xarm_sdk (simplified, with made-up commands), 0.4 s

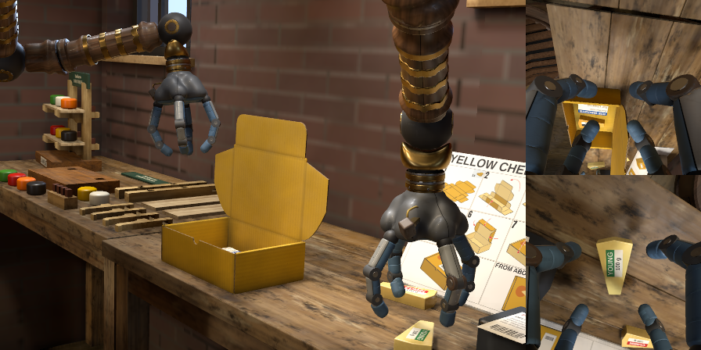R 608 -410 78, 5 -1 -100, 15 99 0, 118, tips 0 -69 179, 71 0 179, 0 69 179, -68 0 179. L 521 350 228, 4 -20 -98, 49 86 -16, 65, tips 0 42 179, 43 0 178, 0 -43 178, -43 0 179. Base. Camera -165 -1270 452, 48 86 -16, 88 -48 4
right.set_servo_cartesian([608.3, -410.4, 77.9, -179.9, 2.9, 171.5])
right.set_gripper_position(514)
right.move_thumb(0.0, -69.1, 178.9)
right.move_index(70.5, -0.1, 179.1)
right.move_middle(0.3, 68.6, 179.1)
right.move_ring(-68.5, -0.2, 179.0)
left.set_servo_cartesian([521.2, 349.5, 227.6, -170.9, 7.8, 151.2])
left.set_gripper_position(285)
left.move_thumb(0.0, 42.4, 178.6)
left.move_index(42.8, 0.0, 178.5)
left.move_middle(0.0, -42.7, 178.4)
left.move_ring(-42.5, -0.1, 178.7)
base.move(0.0, 0.0, 0.0)

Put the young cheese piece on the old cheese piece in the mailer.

right.set_servo_cartesian([605.2, -415.1, 21.9, -180.1, 0.0, 172.0])
right.set_gripper_position(489)
right.move_thumb(0.0, -67.1, 178.4)
right.move_index(66.9, -0.1, 178.7)
right.move_middle(0.3, 65.2, 178.6)
right.move_ring(-65.0, -0.2, 178.5)
left.set_servo_cartesian([521.6, 349.4, 227.3, -170.8, 7.8, 151.2])
left.set_gripper_position(286)
left.move_thumb(0.0, 42.8, 178.1)
left.move_index(43.1, 0.0, 178.5)
left.move_middle(0.0, -43.0, 178.5)
left.move_ring(-42.7, -0.1, 178.7)
base.move(0.1, 0.0, 0.0)
